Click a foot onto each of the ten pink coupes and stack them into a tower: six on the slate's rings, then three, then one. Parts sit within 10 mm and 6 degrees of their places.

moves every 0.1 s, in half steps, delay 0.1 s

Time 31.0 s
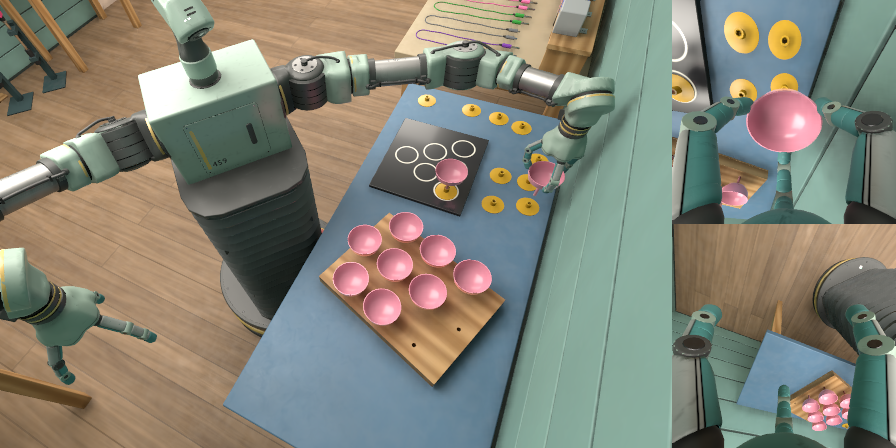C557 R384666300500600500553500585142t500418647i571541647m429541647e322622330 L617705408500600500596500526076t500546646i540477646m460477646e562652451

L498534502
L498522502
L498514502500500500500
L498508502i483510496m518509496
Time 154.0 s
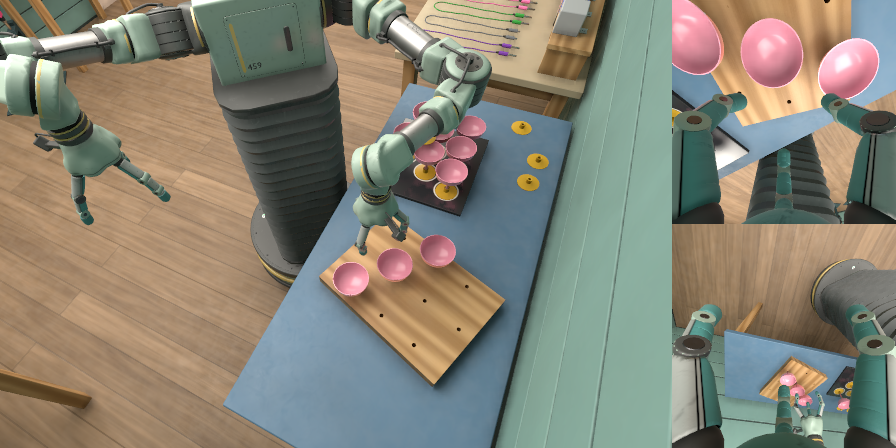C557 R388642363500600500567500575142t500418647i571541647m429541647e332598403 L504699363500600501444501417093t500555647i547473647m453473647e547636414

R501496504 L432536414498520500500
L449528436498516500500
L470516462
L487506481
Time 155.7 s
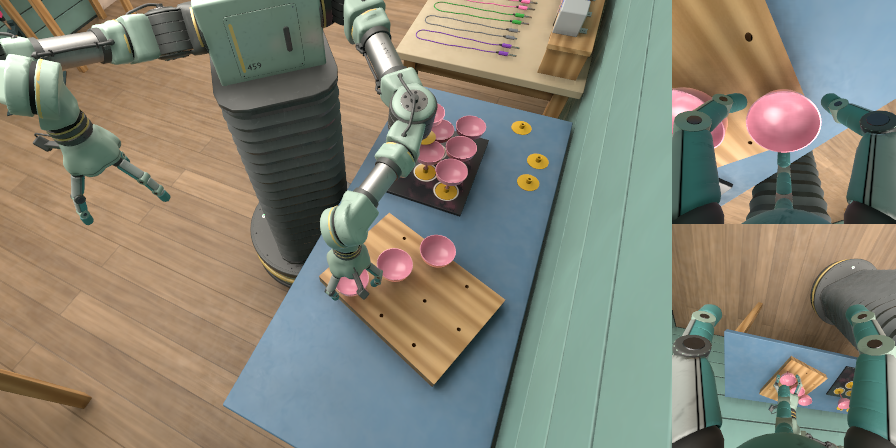C557 R388642363500600500567500575142t500418647i571541647m429541647e332598404 L492715346500600500434500425093t500555647i547473647m453473647e528643406

Lt500489500i490505500m509506500
Lt500496500i495503500m505503500
Lt500498500m501501500
Lt500497500i496502500m504502500
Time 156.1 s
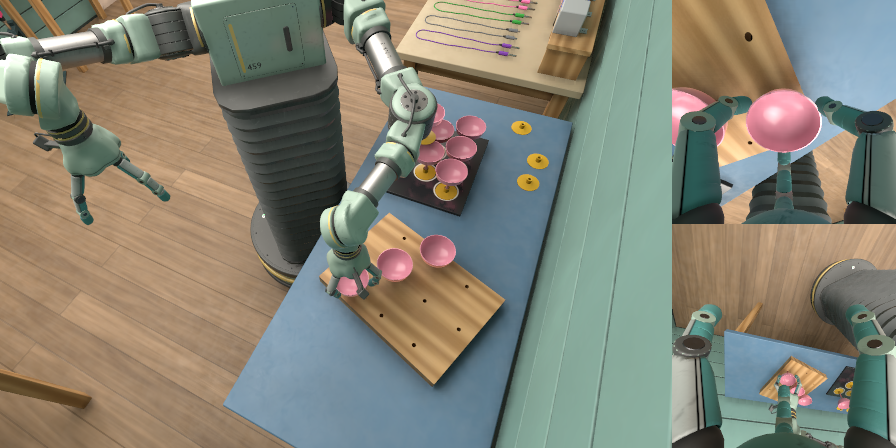C557 R388642363500600500567500575142t500418647i571541647m429541647e332598404 L492715346500600500434500425081t500548647i542476647m458476647e528643406

Lt500491499i489506498m511506498
Lt500486498i483510497m518510497
Lt500486497i482510496m518510496
L501492504
L501474504t500487498
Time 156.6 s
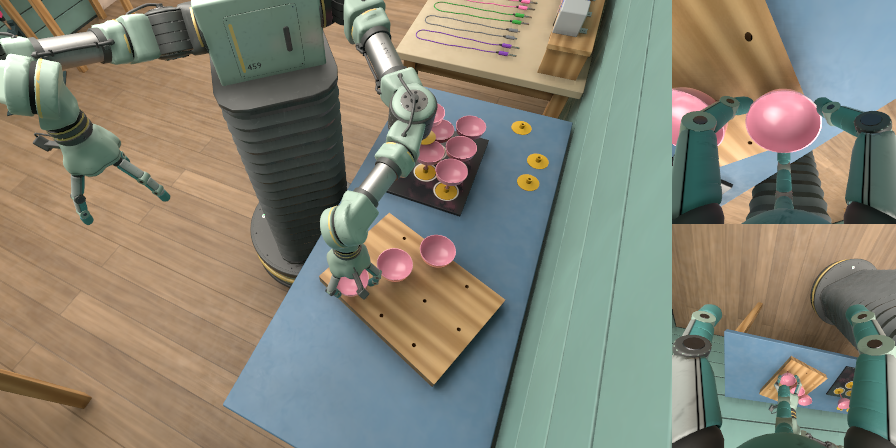C557 R388642363500600500567500575142t500418647i571541647m429541647e332598404 L492715346500600500434500425076t500545646i540477646m460476646e528643406

L502448502
L502420502500496502500
L503398505500494500500
L512380510500488500500e522436504
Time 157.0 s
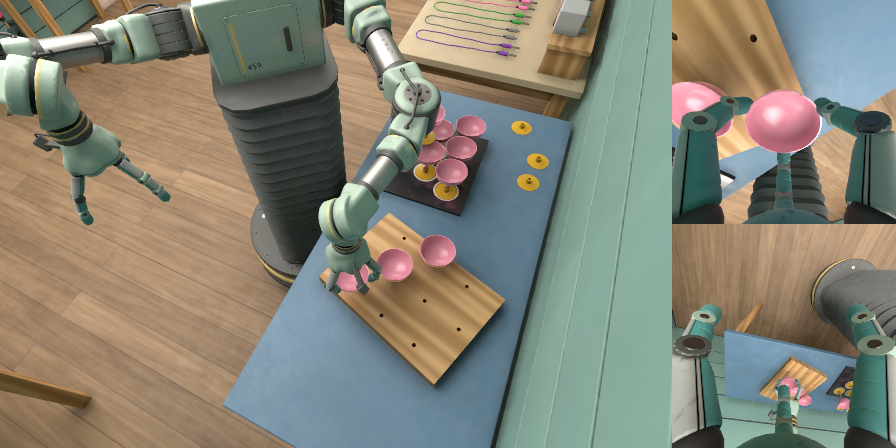C557 R388642363500600500567500575142t500418647i571541647m429541647e332598404 L492704346500600500435500424076t500545646i540477646m460476646e530637406

L523370520500486500500
L548380537500484500500
L573400556500484500500
L598436573500484500500
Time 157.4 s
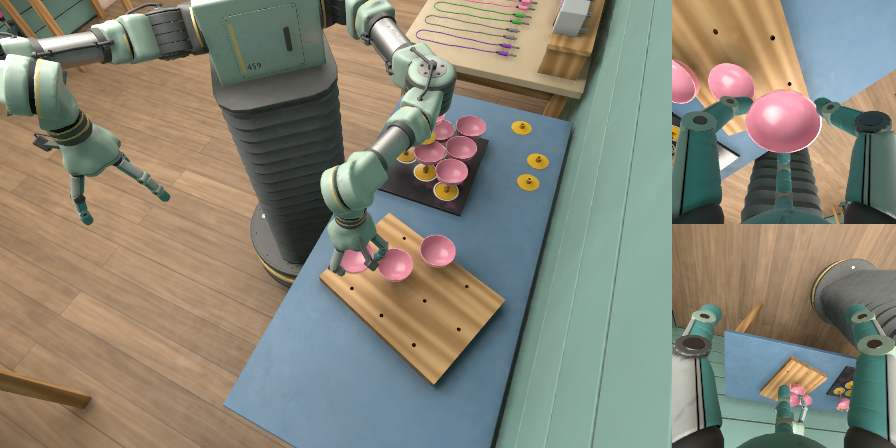C557 R387642363500600500567500575142t500418647i571541647m429541647e332598404 L498685351500600500441500419076t500545646i540477646m460476646e539625409

L611466583500484500500
L618492589502484500500
L618504589502484500500
L618510589502484500500
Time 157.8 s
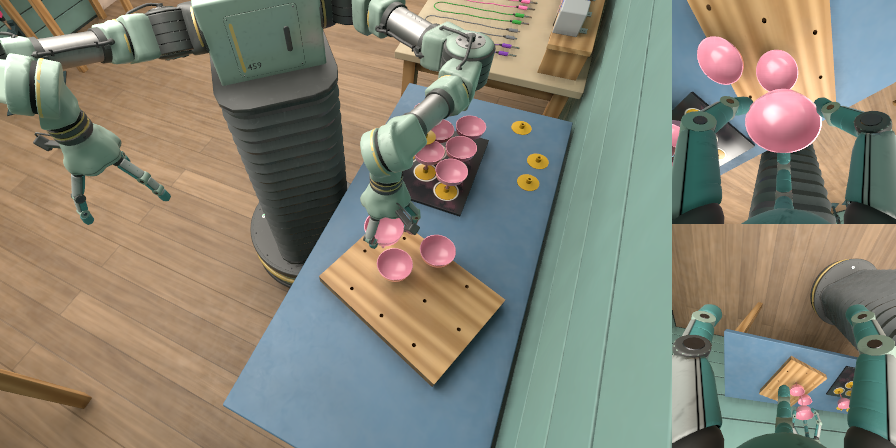C557 R388642363500600500567500575142t500418647i571541647m429541647e332598404 L516681364500600500449500414076t500545646i540477646m460476646e558623422

L618512589500484500500
L618512589500484500500
L618512589500484500500
L618512591502482500500e570514606
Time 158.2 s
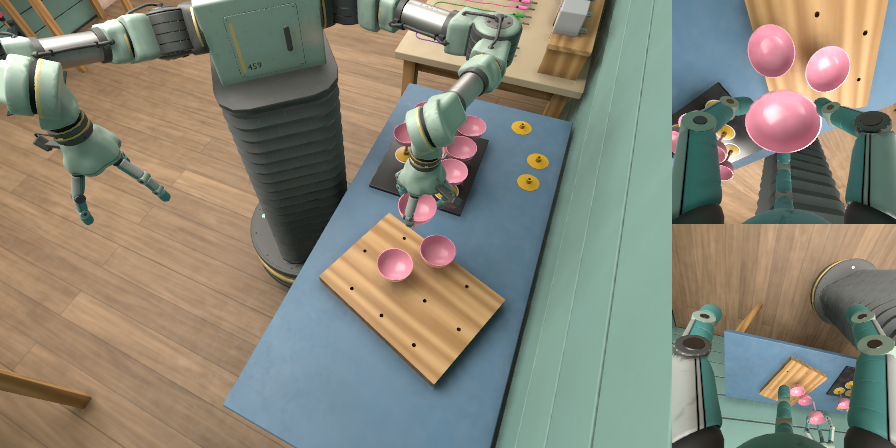C557 R388642363500600500567500575142t500418647i571541647m429541647e332598404 L536684378500600499457500410076t500545646i540477646m460476646e573625439

L615512592502482500500e565514612
L615512594502484500500
L613510596500484500500
L610510599500484500500
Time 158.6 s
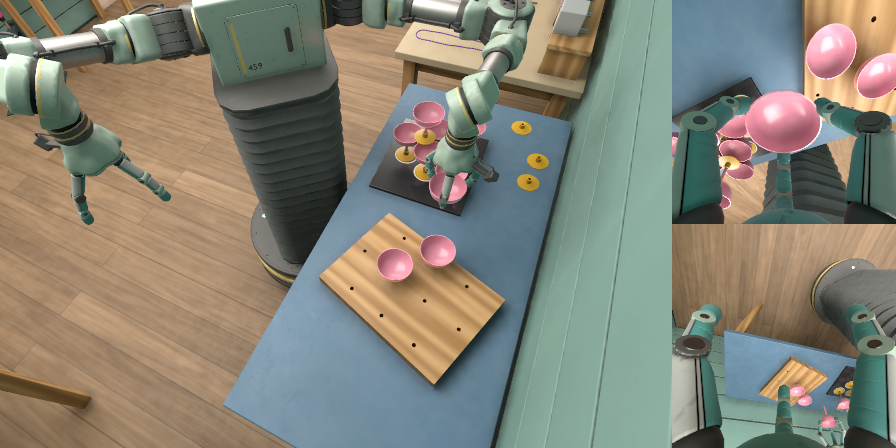C557 R388642363500600500567500575142t500418647i571541647m429541647e332598404 L555686393500600500466500406076t500545646i540477646m460476646e583627458

L606512601500484500500
L603512602500484498500
L603512604500484498500
L600512608502484498500
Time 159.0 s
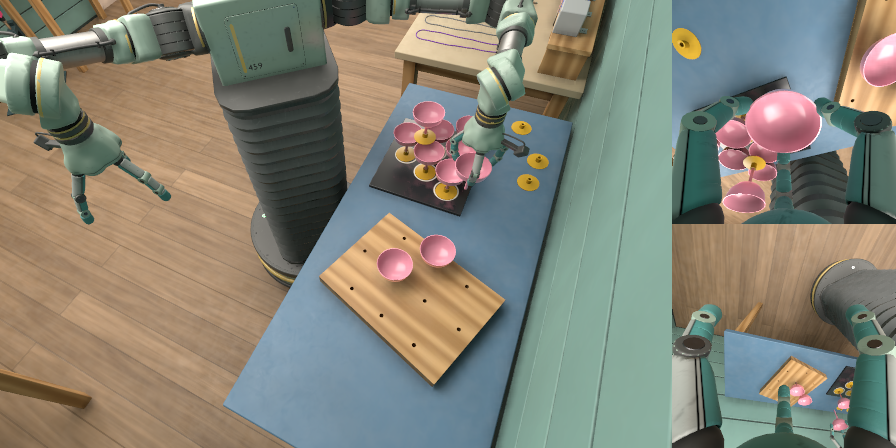C557 R388642363500600500567500575142t500418647i571541647m429541647e332598404 L570688407500600500474500403076t500545646i540477646m460476646e588627474

L598512609502484500500
L594512611500484500500
L593512613500484500500
L591510616500482498500
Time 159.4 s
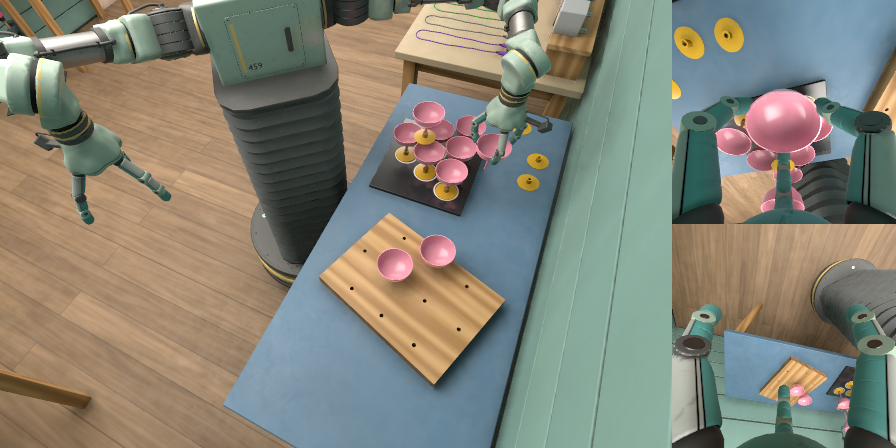C557 R388642363500600500567500575142t500418647i571541647m429541647e332598403 L589691427500600500484500401076t500545646i540477646m460476646e589627498

L588510618500484498500i482509496m516511496
L586510617500484498500
L586510617500484500500
L584512619500484500500
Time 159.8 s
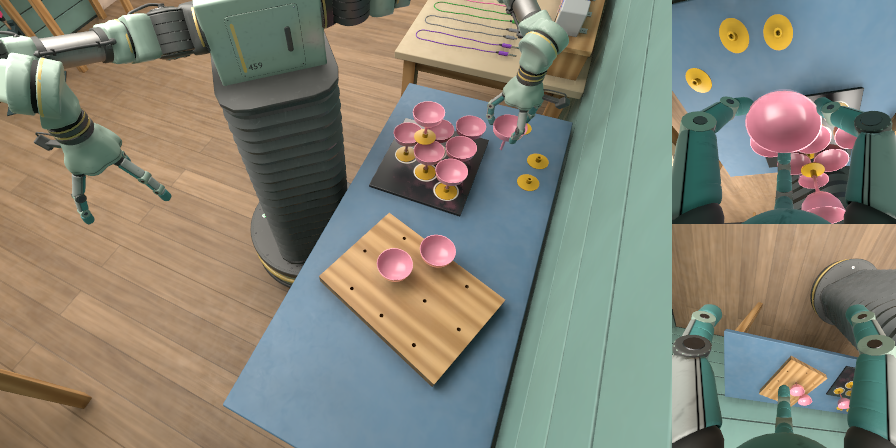C557 R388642363500600500567500575142t500418647i571541647m429541647e332598403 L604693446500600500494500400076t500546646i540477646m459477646e586626514

L584510619500484500500
L584512619500484498500
L584510619500482498500
L584510619500482500500e484500542
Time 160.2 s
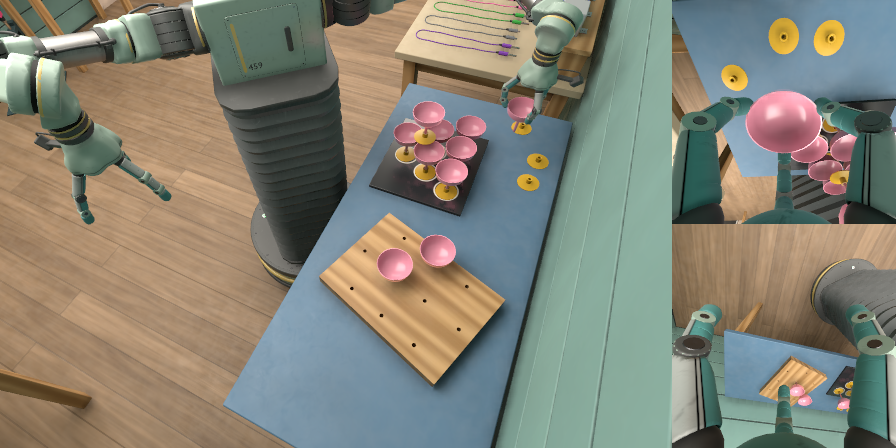C557 R388642363500600500567500575142t500418647i571541647m429541647e332598403 L618696466500600500503500400076t500546646i540477646m459477646e583625526

L583510615500484500500e486502532
L569508598500486500500e490506523
L553506577500490498500
L530502546m518509497
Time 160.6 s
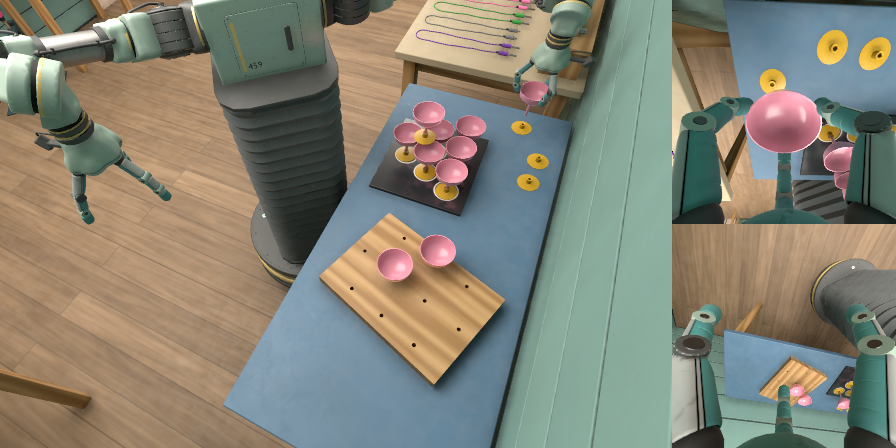C557 R388642363500600500567500575142t500418647i571541647m429541647e332598403 L631698482500600500512500401076t500546646i540477646m459477646e581625530

L514498523
hold
hold
hold
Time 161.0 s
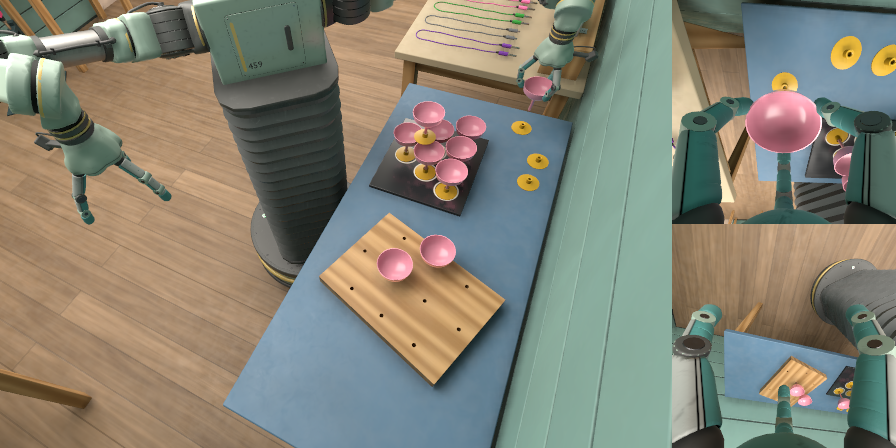C557 R388642363500600500567500575142t500418647i571541647m429541647e332598403 L633698485500600500512500401076t500545646i540476646m459477647e580625531

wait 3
L496496499
hold
hold
L496496501
hold
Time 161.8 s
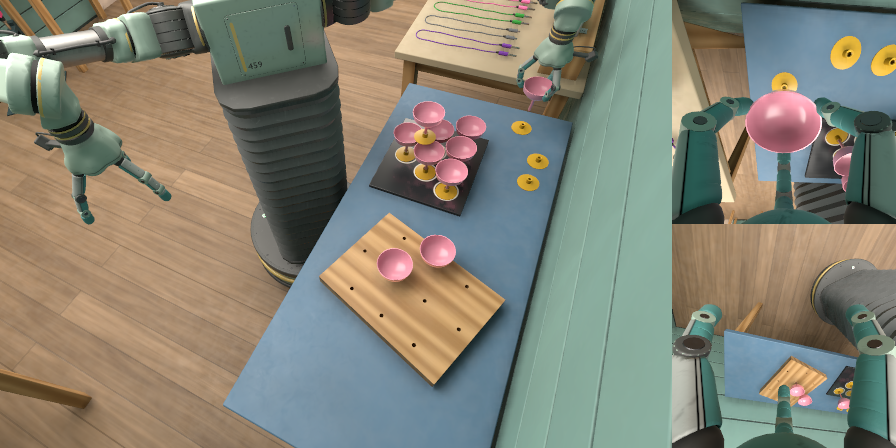C557 R388642363500600500567500575142t500418647i571541647m429541647e332598403 L632698485500600500512500401076t500545646i540476646m459477647e580625531

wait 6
Li483510497
L498508500
L498532500
L498554500500500502500
L498566500
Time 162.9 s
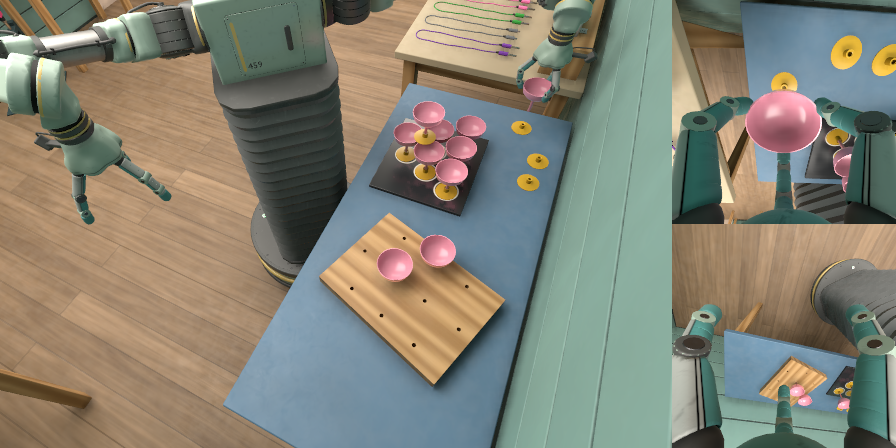C557 R388642363500600500567500575142t500418647i571541647m429541647e332598403 L632701485500600500513500401076t500545646i540477646m460476647e581626530

L498562500
L498546500
L498530502
L498518502
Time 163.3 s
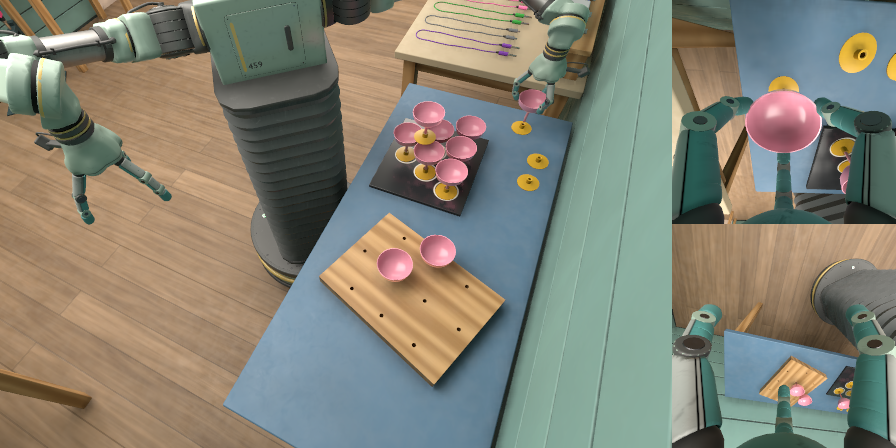C557 R388642363500600500567500575142t500418647i571541647m429541647e332598403 L632711485499600500513500401076t500545646i540477646m460476647e582627527

L498512502
hold
hold
hold
